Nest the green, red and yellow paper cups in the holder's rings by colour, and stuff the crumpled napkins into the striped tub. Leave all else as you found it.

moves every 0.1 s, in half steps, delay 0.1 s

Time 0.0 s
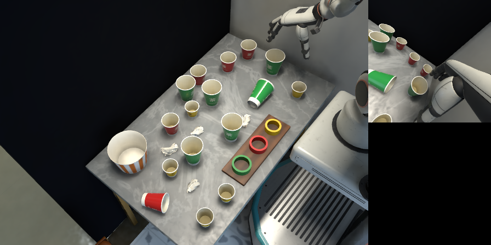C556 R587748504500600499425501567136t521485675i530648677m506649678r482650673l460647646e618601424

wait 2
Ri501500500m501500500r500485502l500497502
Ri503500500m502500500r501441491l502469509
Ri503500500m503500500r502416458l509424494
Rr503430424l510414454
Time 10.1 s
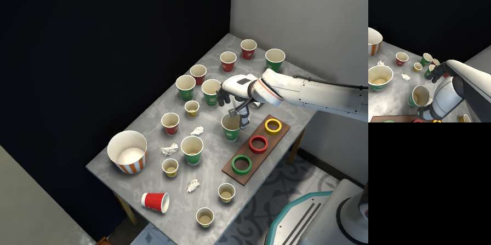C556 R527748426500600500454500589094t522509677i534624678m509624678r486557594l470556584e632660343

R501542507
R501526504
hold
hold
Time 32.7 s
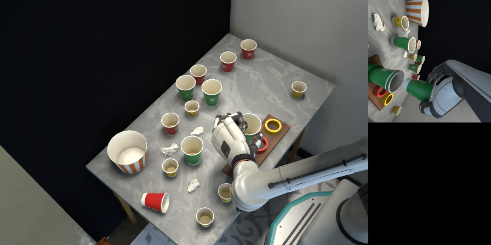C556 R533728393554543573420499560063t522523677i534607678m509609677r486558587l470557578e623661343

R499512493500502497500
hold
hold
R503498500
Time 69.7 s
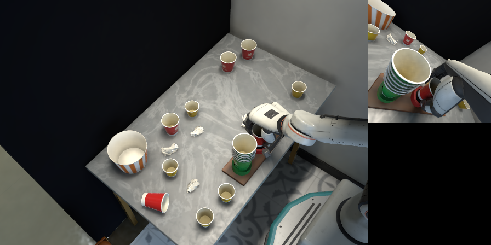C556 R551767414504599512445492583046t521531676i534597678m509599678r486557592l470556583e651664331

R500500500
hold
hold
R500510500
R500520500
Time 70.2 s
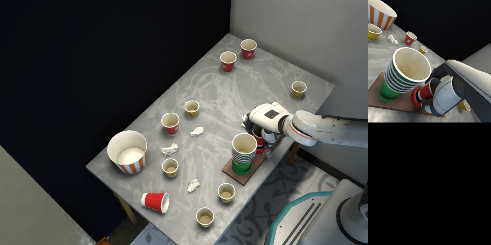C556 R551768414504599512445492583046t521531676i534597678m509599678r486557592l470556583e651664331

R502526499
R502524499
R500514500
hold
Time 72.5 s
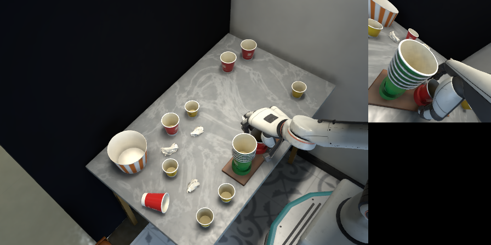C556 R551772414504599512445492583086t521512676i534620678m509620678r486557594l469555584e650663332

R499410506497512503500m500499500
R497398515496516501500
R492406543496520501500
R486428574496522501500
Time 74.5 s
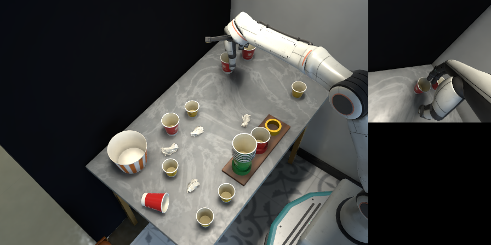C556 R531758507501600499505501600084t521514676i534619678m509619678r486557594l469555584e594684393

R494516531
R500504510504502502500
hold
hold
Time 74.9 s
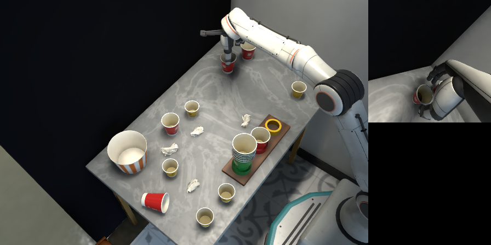C556 R530761513500600499509501600084t521514676i534619678m509619678r486557594l469555584e592687396

hold
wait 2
R500498497
hold
hold
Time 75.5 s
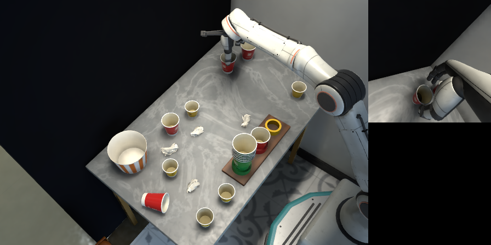C556 R530761513500600500509500600084t521514676i534619678m509619678r486557594l469555584e592687396

hold
R502514499
R502528499t500503500i500497500m500497500
R503536500t500509500i500491500m500492500
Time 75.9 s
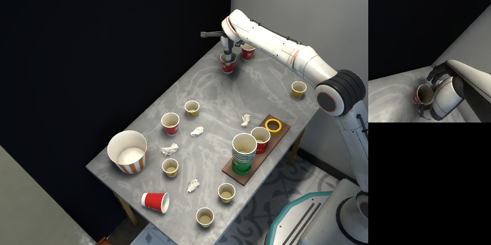C556 R530764513500600500509500600083t521515676i534619678m509619678r486557594l469555584e592687396

R503530500t500512500i500488500m500488500
R502516499t500511500i500488500m500488500
Rt500510500i500490500m500489500
Rt500501500i500495500m500495500
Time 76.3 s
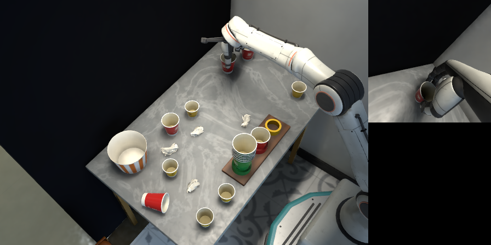C556 R530769513500600500509500600058t521526677i534605678m509605678r486557594l469555584e592688396

R502498499t500499500i499500500m500500499r500500499
R502498496m500501499r500500497l501500498
R507490476500492500500t501504500i500499500m500499500r500500496l501501497
R512478451500480500500
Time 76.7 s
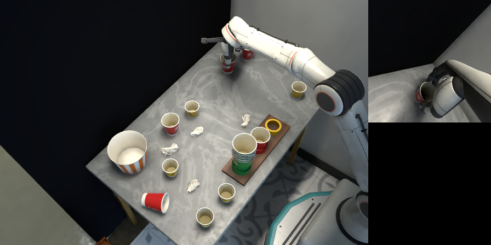C556 R530768511500600500507500600059t521525677i533605678m509605678r486557591l470556582e593686395

R517468426501470502500r500501498l500501498
R518466412500466500500t500503500i500498500
R521464405500464500500
R522464404498462501500r500500499
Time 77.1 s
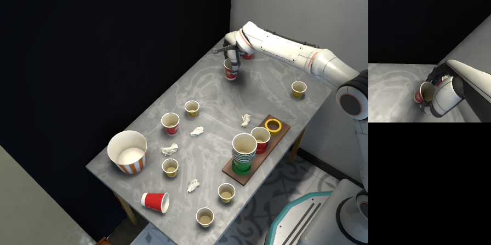C556 R534761494500600501482499598057t522526677i534604678m509605678r486558589l469557581e604672380

R522464404497462500500
R522462407497462500500
R521462405497462500500
R522464407497462500500
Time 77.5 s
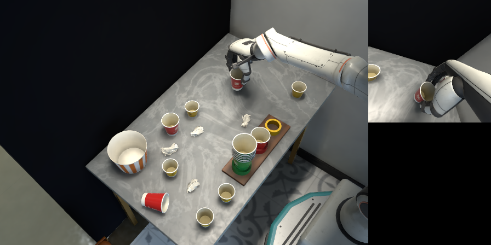C556 R538754473500600502455498589057t522526677i534604678m509605678r486558589l469557580e616663363

R522464404497460500500
R521464403496460501500
R521462403496462501500
R521462403496462498500
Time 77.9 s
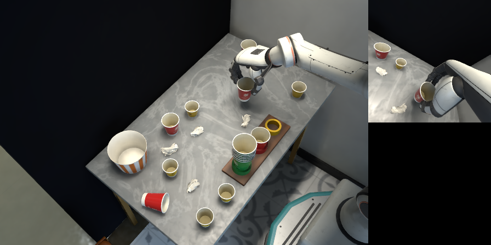C556 R543746453500600502431498573057t522526677i534604678m509604678r486558589l469557580e627660348

R519462404496460498500
R519466404496460498500
R521470403496462501500
R522476401496462501500
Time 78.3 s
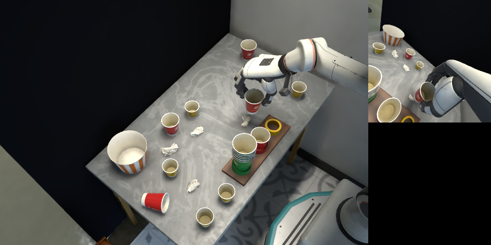C556 R547739432500600502413499550057t522526677i534604678m509604678r486558589l469557580e637661334

R520492411496462498500
R516510425496462498500
R510522446494468499500
R506524466494476499500
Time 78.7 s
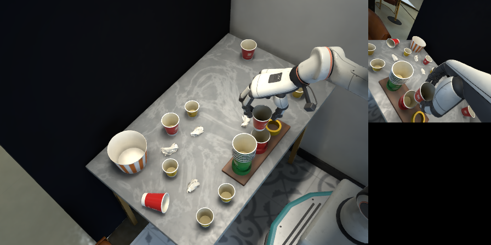C556 R551740416500600502403499526057t522526677i534604678m509604678r486558589l469557580e642663326

R503518482
R502506496497496500500
hold
hold
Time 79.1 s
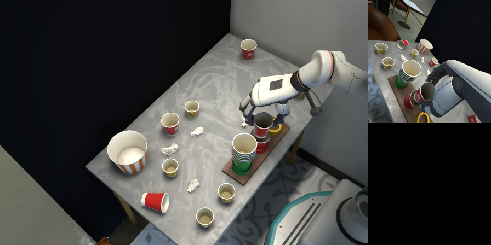C556 R551743414500600501402500520057t522526677i534604678m509604678r486558589l469557580e641663327

R500516500
R502536499t500502500
R504556499501500502500t500501500i500499500m500499500
R504562499t500499500i500501500m500501500
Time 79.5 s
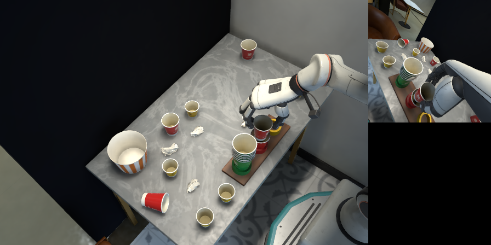C556 R551752413499600500402499520057t522526677i534604678m509604678r486558589l469557580e641663327

R504556499t500498500i500502500m500502500
R503542500503500500500t500498500i500503500m500503500
R503522500t500497500i500503500m500503500
Rt500495500i500507500m500506500r500500501l500500501
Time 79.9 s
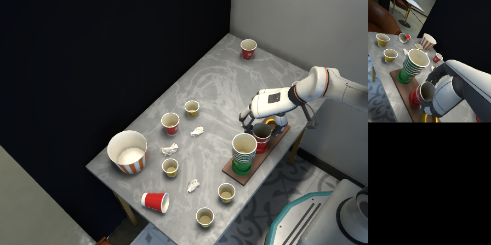C556 R552759413499600502402499520062t521524677i534607678m509607678r486558589l469557580e640662329

Rt500490500i500511500m500510500r500500503l500500502
Rt500491500i500510500m500510500
Rr500500503l501500502
R491486502t500498500l501499502
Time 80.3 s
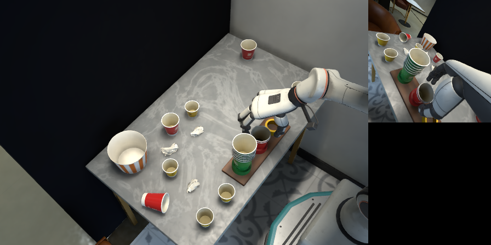C556 R552759413499600502402499520083t521514677i534618679m509618678r486558592l469557583e640662329

R477466506500502500500r500499502
R458450512
R437440518498502501500l500500501
R420448519497504500500
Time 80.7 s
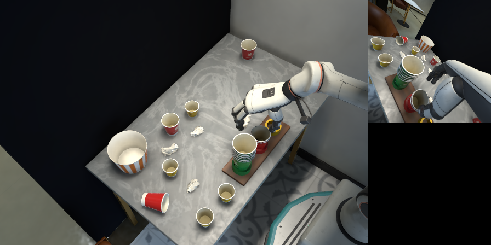C556 R543750416499600501402499521084t521514677i534619678m509619678r486557594l470556584e638661333

R408464524498504501500
R402486526500504503500
R401506527500504503500
R399518526501504502500
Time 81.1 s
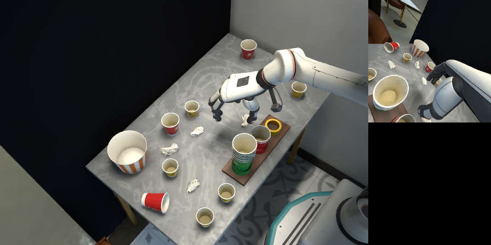C556 R522746421501600500403501524084t521514677i534619678m509619678r486557594l469556585e627660347

R402520526501504502500
R402520526
R404522525501504504500
R402522526
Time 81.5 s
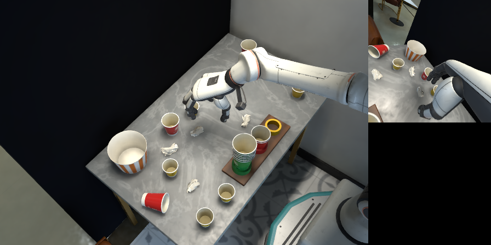C556 R501751427502600500404502527084t521514677i534619678m509619678r486557594l469556585e611663359

R402522526501504504500
R402524526
R404526525501504504500
R420528522
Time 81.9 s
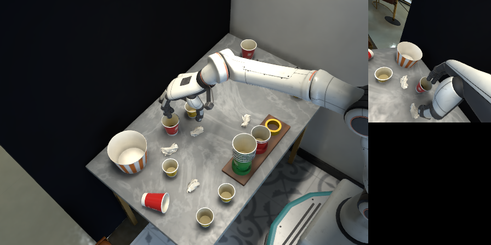C556 R479756433501600499404501529084t521514677i534619678m509619678r486557594l469556585e595671369

R442530517
R466522510501502504500
hold
hold
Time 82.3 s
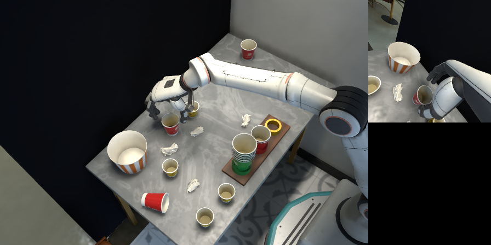C556 R470761435500600499405501530084t521514677i534619678m509619678r486557594l469556585e587676373

R504498502501500502500
hold
R503502500
R504514502
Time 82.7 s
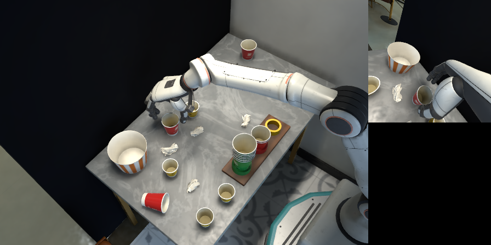C556 R470761435500600500405500530084t521514677i534619678m509619678r486557594l469556585e588676373

R503528503t500502500i500498500m500496500
R503536503t500508500i500492500m500490500
R503530503t500511500i500489500m500487500
R504516502t500511499i500488499m500487499
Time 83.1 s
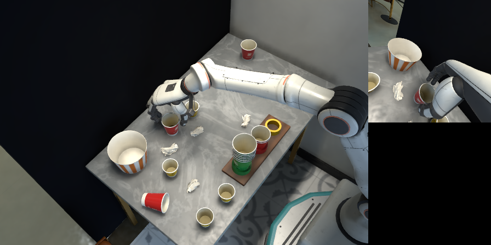C556 R470768435500600500405500530069t521520677i534611679m509610679r486557594l469556585e587677374

Rt500510499i500494499m500494499
Rt500503500i500494500m500499500
Rt500496500i500496500
Rt500499500i499500500m500498500
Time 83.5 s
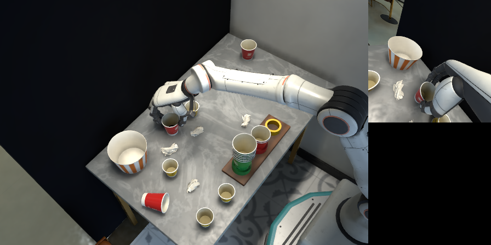C556 R471769435500600500405500530059t521524677i534604678m509605678r486557594l469556585e587677374

Rt500503500r500501498l501500498
Rt500505500i500501500m500498499r500501497l501500497
R503498500r500501496l501500497
Ri500499500m500497499l500500498
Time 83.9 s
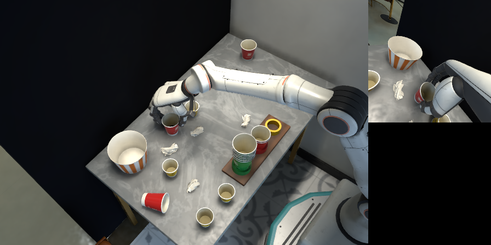C556 R471769435500600500405500530058t521525677i534605678m509604678r486558591l470556582e587677374

Rl500500498
Rr500500499
hold
R512486498
R529468494500498500500
R554452487
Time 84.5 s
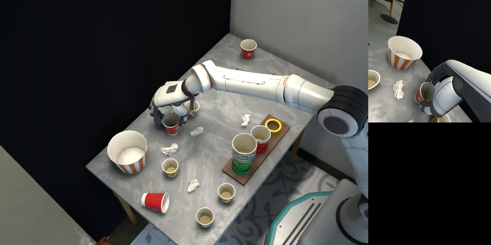C556 R472767435500600500405500530057t521525677i533604678m509604678r486558589l470556580e589675373

R574444480500496500500
R586444476
R593452475499496498500
R595458474
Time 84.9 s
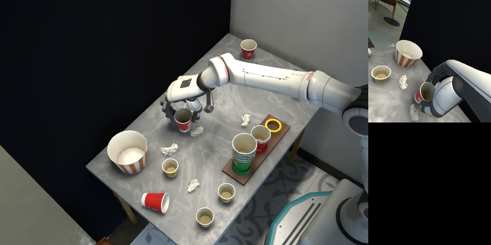C556 R488756431499600500404499528057t521525677i533604678m509604678r486558589l470556580e604666364

R595458474499496498500
R598458474
R598458474499496496500
R598458474499496496500
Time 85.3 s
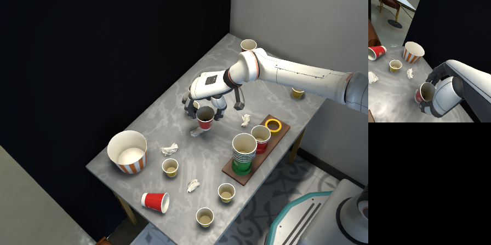C556 R509747425498600501403498526057t521525677i533604678m509604678r486558589l470556580e621661353

R598458474497496497500
R598460474497496497500
R595462474
R599474473499496496500
